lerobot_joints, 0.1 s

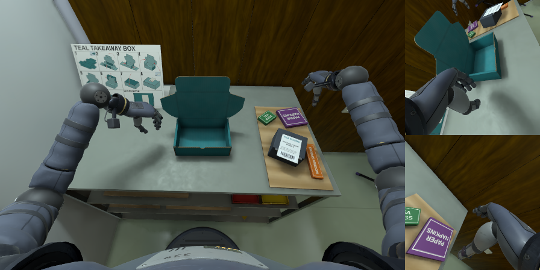R joints 42 45 -23 75 37 -57 -1, 689 -464 969, 21 -22 -95, 98 8 20, 96, tips 15 -12 123, 21 106 124, 4 106 126, -13 107 122, -28 104 102. L joints 29 34 -19 102 65 -86 -33, 520 200 933, 0 0 -100, -47 88 0, 30, tips 15 -24 124, 21 -69 126, 4 -69 125, -12 -69 121, -27 -71 109. Torso joints 736. Base. Head 0 54. Camera 123 0 1437, 59 0 -81, 0 -100 0
{"right_j1.pos": 42.0, "right_j2.pos": 45.0, "right_j3.pos": -22.9, "right_j4.pos": 74.7, "right_j5.pos": 37.2, "right_j6.pos": -56.7, "right_j7.pos": -0.8, "right_grip.pos": 100, "right_thumb_x.pos": 15.5, "right_thumb_y.pos": -11.8, "right_thumb_z.pos": 122.9, "right_index_x.pos": 21.1, "right_index_y.pos": 105.7, "right_index_z.pos": 124.2, "right_middle_x.pos": 3.8, "right_middle_y.pos": 106.5, "right_middle_z.pos": 125.7, "right_ring_x.pos": -12.7, "right_ring_y.pos": 107.0, "right_ring_z.pos": 121.6, "right_little_x.pos": -28.5, "right_little_y.pos": 104.4, "right_little_z.pos": 102.2, "left_j1.pos": 28.9, "left_j2.pos": 34.3, "left_j3.pos": -18.6, "left_j4.pos": 102.0, "left_j5.pos": 65.4, "left_j6.pos": -85.6, "left_j7.pos": -32.9, "left_grip.pos": 31, "left_thumb_x.pos": 14.9, "left_thumb_y.pos": -24.5, "left_thumb_z.pos": 124.0, "left_index_x.pos": 21.3, "left_index_y.pos": -69.4, "left_index_z.pos": 125.5, "left_middle_x.pos": 3.9, "left_middle_y.pos": -69.1, "left_middle_z.pos": 125.4, "left_ring_x.pos": -12.5, "left_ring_y.pos": -69.5, "left_ring_z.pos": 121.2, "left_little_x.pos": -27.3, "left_little_y.pos": -71.5, "left_little_z.pos": 109.5, "t1.pos": 735.5, "forward.pos": 0.0, "left.pos": 0.0, "turn_left.pos": 0.0, "pan.pos": 0.0, "tilt.pos": 54.0}

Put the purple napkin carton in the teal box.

{"right_j1.pos": 43.5, "right_j2.pos": 44.9, "right_j3.pos": -20.7, "right_j4.pos": 72.5, "right_j5.pos": 45.5, "right_j6.pos": -63.9, "right_j7.pos": -6.2, "right_grip.pos": 99, "right_thumb_x.pos": 15.5, "right_thumb_y.pos": -11.9, "right_thumb_z.pos": 122.9, "right_index_x.pos": 21.2, "right_index_y.pos": 105.3, "right_index_z.pos": 123.8, "right_middle_x.pos": 3.8, "right_middle_y.pos": 106.6, "right_middle_z.pos": 125.7, "right_ring_x.pos": -12.6, "right_ring_y.pos": 106.5, "right_ring_z.pos": 121.3, "right_little_x.pos": -28.5, "right_little_y.pos": 104.4, "right_little_z.pos": 102.4, "left_j1.pos": 28.9, "left_j2.pos": 34.3, "left_j3.pos": -18.6, "left_j4.pos": 102.1, "left_j5.pos": 65.4, "left_j6.pos": -85.7, "left_j7.pos": -32.8, "left_grip.pos": 32, "left_thumb_x.pos": 14.9, "left_thumb_y.pos": -24.3, "left_thumb_z.pos": 124.0, "left_index_x.pos": 21.2, "left_index_y.pos": -70.1, "left_index_z.pos": 125.5, "left_middle_x.pos": 3.9, "left_middle_y.pos": -69.1, "left_middle_z.pos": 125.4, "left_ring_x.pos": -12.5, "left_ring_y.pos": -69.4, "left_ring_z.pos": 121.2, "left_little_x.pos": -27.4, "left_little_y.pos": -70.8, "left_little_z.pos": 109.4, "t1.pos": 734.5, "forward.pos": 0.0, "left.pos": 0.0, "turn_left.pos": 0.0, "pan.pos": 0.0, "tilt.pos": 54.0}
